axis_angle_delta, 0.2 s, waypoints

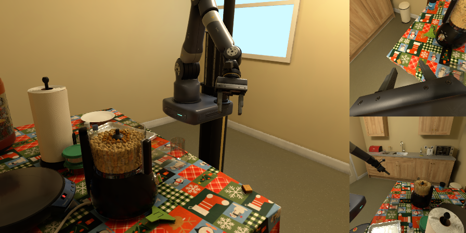R 245 456 254, 48 43 -76, 73 -68 7, 61. Camera 914 995 535, -58 -74 -34, -79 61 0

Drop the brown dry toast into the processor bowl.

position: 0.4 3.6 -3.7; rotation: -0.20 0.55 0.81 4.3; gripper: 5.7
